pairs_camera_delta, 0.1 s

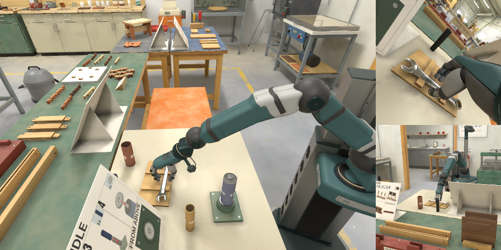R -93 209 833, -4 80 60, -100 -8 4, 31, tips 15 23 124, 21 70 125, 4 69 125. Base. Camera 695, -1 -81 -59

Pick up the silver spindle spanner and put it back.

position x=+4 y=-28 z=-21 grip=+1 thumb thumb_x=+0 thumb_y=+0 thumb_z=+0 index index_x=+0 index_y=+1 index_z=+0 middle middle_x=+0 middle_y=+0 middle_z=+0
